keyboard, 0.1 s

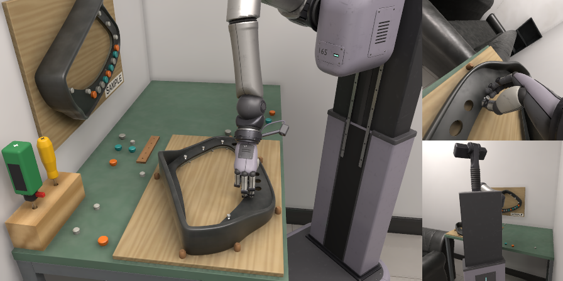R 83 542 717, 0 100 0, -21 0 -98, 12, tips 13 27 105, 20 52 105, 5 52 105, -8 34 54. Base. Camera 583, -1 49 87, 100 1 0

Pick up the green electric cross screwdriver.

> r1
